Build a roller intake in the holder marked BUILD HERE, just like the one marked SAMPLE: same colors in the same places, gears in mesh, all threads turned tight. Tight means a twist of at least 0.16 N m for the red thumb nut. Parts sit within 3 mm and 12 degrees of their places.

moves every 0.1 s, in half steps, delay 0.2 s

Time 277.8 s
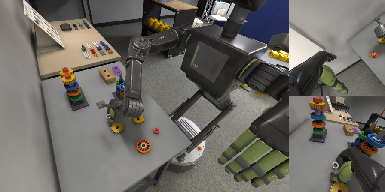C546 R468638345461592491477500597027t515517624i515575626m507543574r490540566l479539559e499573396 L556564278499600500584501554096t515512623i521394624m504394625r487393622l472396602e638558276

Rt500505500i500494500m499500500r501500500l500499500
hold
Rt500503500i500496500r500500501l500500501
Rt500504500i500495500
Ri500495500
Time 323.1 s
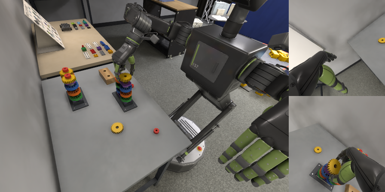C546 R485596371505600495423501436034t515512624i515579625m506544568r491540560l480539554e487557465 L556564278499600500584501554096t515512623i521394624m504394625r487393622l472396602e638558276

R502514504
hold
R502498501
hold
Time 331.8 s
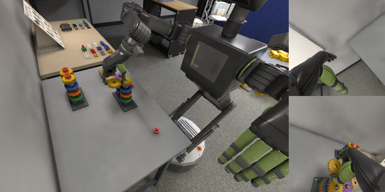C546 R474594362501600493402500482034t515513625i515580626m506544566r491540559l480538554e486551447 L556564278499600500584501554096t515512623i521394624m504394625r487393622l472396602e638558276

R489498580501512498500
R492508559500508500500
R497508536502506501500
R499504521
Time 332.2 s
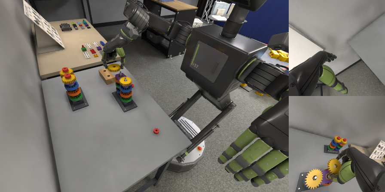C546 R472590382501600493400500493034t515513625i515580626m506544566r491540559l480538554e488552464 L556564278499600500584501554096t515512623i521394624m504394625r487393622l472396602e638558276

R499500509
hold
hold
R520502494500504500500
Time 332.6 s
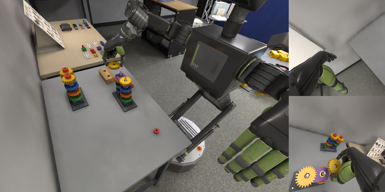C546 R471591387500600493400500496034t515513625i515580626m506544566r491540559l480538554e489553468 L555564278499600500584501554096t515512623i521394624m504394625r487393622l472396602e638558276

R535506484501506498500
R537512483501504498500
R526520488e496496483
R514526497
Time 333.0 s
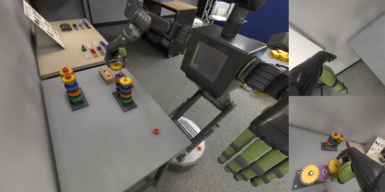C546 R474592385501600494400501498034t515513625i515580626m506544566r491540559l480538554e488552465 L555564278499600500584501554096t515512623i521394624m504394625r487393622l472396602e638558276

R505522503
R501516506
hold
hold
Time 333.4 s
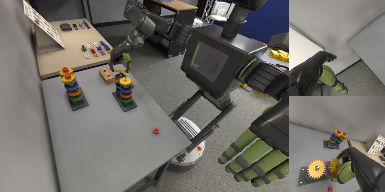C546 R478597383501600494400501499034t514513625i515580626m506544566r491540559l480538554e488553463 L556564278499600500584501554096t515512623i521394624m504394625r487393622l472396602e638558276

R499504502
R498508503500502500500
R498512503
R498516503
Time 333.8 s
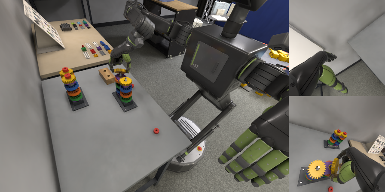C546 R478597383501600493400501499034t514513625i515580625m506544566r491540559l480538554e488553463 L556564278499600500584501554096t515512623i521394624m504394625r487393622l472396602e638558276

R501516503
R503508499l500500501
R504504498
R504506498
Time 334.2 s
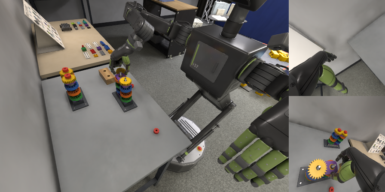C546 R478600384501600494400501500023t515520624i516573625m506544566r491540559l480538554e487554463 L555564278499600500584501554096t515512623i521394624m504394625r487393622l472396602e638558276

Rl500499500
hold
hold
hold
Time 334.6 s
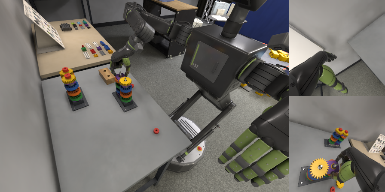C546 R478602383501600494400501500023t515520624i516573625m506544566r491540559l479538554e487555462 L556564278499600500584501554096t515512623i521394624m504394625r487393622l472396602e638558276

hold
hold
Rt500493500i499507500m500499507r499500507l500501505
R501494503t500482500i499518500
R501476503m500500506
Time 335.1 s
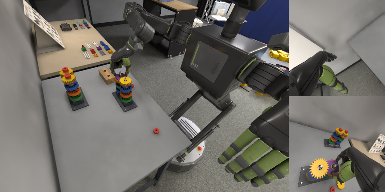C546 R478602383501600494400501500023t515520624i516573625m506544566r491540559l479537554e487555462 L556564278499600500584501554096t515512623i521394624m504394625r487393622l472396602e638558276

R502460504m500501503r500500502
R504462509500498500500t500496500
R501476517500496500500l500501500
R502504532500490500500
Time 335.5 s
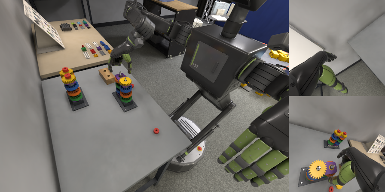C546 R478596383501600494400501499048t515503624i515590625m506543574r490540566l479538559e487553462 L555564278499600500584501554096t515512623i521394624m504394625r487393622l472396602e638558276

R503532549500484500500
R503556563500480500500
R505566571500476500500
R506572574500474500500
